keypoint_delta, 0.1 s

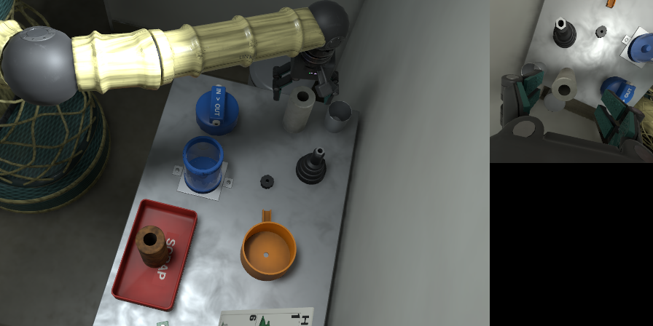R 200 1026 610, -1 100 0, -100 -1 5, 98. Base. Camera 1213, 7 92 39, 100 -7 0

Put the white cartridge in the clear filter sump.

R513514514501500499501502499 B500500500
